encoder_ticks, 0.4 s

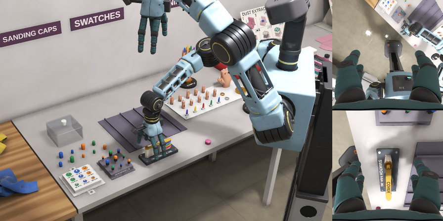R joints 82 14 -112 71 -90 65 -82, 512 -64 56, 0 -1 -100, 77 -64 0, 112, tips 19 -65 131, 19 64 131, -19 65 132, -19 -65 132. L joints 155 6 -139 47 -23 115 -64, 453 142 624, 0 0 -100, 0 -100 0, 112, tips 19 66 131, 19 -66 131, -19 -66 131, -19 66 131. Torso joints 771. Base. Camera 130 1310 1168, 19 -81 -55, -97 -25 3
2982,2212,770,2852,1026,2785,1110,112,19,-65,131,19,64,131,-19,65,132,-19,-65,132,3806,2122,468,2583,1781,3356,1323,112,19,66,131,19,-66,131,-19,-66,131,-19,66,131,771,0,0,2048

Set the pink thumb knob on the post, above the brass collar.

3055,2337,767,3056,1011,2809,1039,76,19,-45,130,19,45,131,-19,47,131,-19,-46,131,3807,2121,468,2583,1782,3356,1324,112,19,66,131,19,-66,131,-19,-66,131,-19,66,131,771,0,0,2048
